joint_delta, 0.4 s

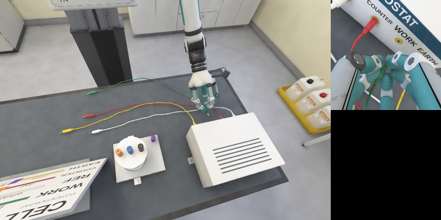R joints -50 60 98 63 -37 82, 585 412 923, 77 7 -63, -9 -97 -22, 15, tips 0 -15 146, 14 -4 147, 9 12 146, -8 14 147, -15 -6 147. Torso joints 835. Base. Camera 853 133 1444, -48 18 -86, 25 97 6

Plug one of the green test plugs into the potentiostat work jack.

R508534440580490458497t500500500i500500500m500500500r497486494l507513494 B500500500
